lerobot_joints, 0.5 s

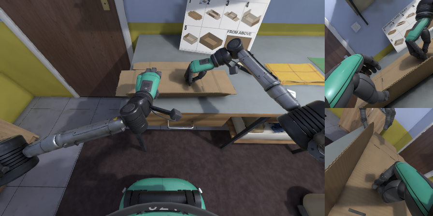R joints 66 31 -45 62 98 -78 -73, 606 -140 799, 2 20 -98, 6 98 20, 0, tips 13 55 115, 23 48 125, 2 51 125, -12 50 122, -28 53 109. L joints 49 39 -68 130 -21 -74 72, 510 24 872, 61 -9 -78, -77 12 -62, 56, tips 15 -12 125, 21 -83 125, 4 -84 125, -13 -84 122, -28 -86 109. Torso joints 183. Base. Head 0 44. Camera 166 1 1218, 57 0 -82, 0 -100 0
{"right_j1.pos": 65.7, "right_j2.pos": 31.2, "right_j3.pos": -45.0, "right_j4.pos": 61.8, "right_j5.pos": 97.9, "right_j6.pos": -77.9, "right_j7.pos": -73.1, "right_grip.pos": 0, "right_thumb_x.pos": 13.0, "right_thumb_y.pos": 55.0, "right_thumb_z.pos": 115.3, "right_index_x.pos": 23.3, "right_index_y.pos": 47.7, "right_index_z.pos": 124.9, "right_middle_x.pos": 2.4, "right_middle_y.pos": 51.1, "right_middle_z.pos": 124.9, "right_ring_x.pos": -12.4, "right_ring_y.pos": 50.3, "right_ring_z.pos": 121.8, "right_little_x.pos": -27.7, "right_little_y.pos": 52.5, "right_little_z.pos": 109.5, "left_j1.pos": 48.9, "left_j2.pos": 38.7, "left_j3.pos": -68.3, "left_j4.pos": 129.6, "left_j5.pos": -21.0, "left_j6.pos": -74.1, "left_j7.pos": 72.3, "left_grip.pos": 59, "left_thumb_x.pos": 15.2, "left_thumb_y.pos": -12.2, "left_thumb_z.pos": 124.6, "left_index_x.pos": 21.4, "left_index_y.pos": -83.2, "left_index_z.pos": 125.3, "left_middle_x.pos": 3.9, "left_middle_y.pos": -83.5, "left_middle_z.pos": 125.3, "left_ring_x.pos": -12.7, "left_ring_y.pos": -84.5, "left_ring_z.pos": 121.6, "left_little_x.pos": -27.9, "left_little_y.pos": -86.3, "left_little_z.pos": 109.4, "t1.pos": 182.8, "forward.pos": 0.0, "left.pos": 0.0, "turn_left.pos": 0.0, "pan.pos": 0.0, "tilt.pos": 44.0}

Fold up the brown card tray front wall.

{"right_j1.pos": 65.5, "right_j2.pos": 31.0, "right_j3.pos": -45.3, "right_j4.pos": 61.3, "right_j5.pos": 97.7, "right_j6.pos": -78.0, "right_j7.pos": -73.2, "right_grip.pos": 0, "right_thumb_x.pos": 9.2, "right_thumb_y.pos": 42.0, "right_thumb_z.pos": 121.4, "right_index_x.pos": 24.5, "right_index_y.pos": 52.2, "right_index_z.pos": 125.1, "right_middle_x.pos": 3.3, "right_middle_y.pos": 50.8, "right_middle_z.pos": 125.1, "right_ring_x.pos": -12.4, "right_ring_y.pos": 50.5, "right_ring_z.pos": 121.9, "right_little_x.pos": -27.6, "right_little_y.pos": 52.5, "right_little_z.pos": 109.5, "left_j1.pos": 49.8, "left_j2.pos": 38.4, "left_j3.pos": -66.9, "left_j4.pos": 125.8, "left_j5.pos": -19.4, "left_j6.pos": -70.6, "left_j7.pos": 72.3, "left_grip.pos": 58, "left_thumb_x.pos": 15.3, "left_thumb_y.pos": -11.3, "left_thumb_z.pos": 124.5, "left_index_x.pos": 21.4, "left_index_y.pos": -83.4, "left_index_z.pos": 125.3, "left_middle_x.pos": 3.9, "left_middle_y.pos": -83.7, "left_middle_z.pos": 125.3, "left_ring_x.pos": -12.7, "left_ring_y.pos": -83.8, "left_ring_z.pos": 121.6, "left_little_x.pos": -27.8, "left_little_y.pos": -86.3, "left_little_z.pos": 109.4, "t1.pos": 182.7, "forward.pos": 0.0, "left.pos": 0.0, "turn_left.pos": 0.0, "pan.pos": 0.0, "tilt.pos": 43.9}
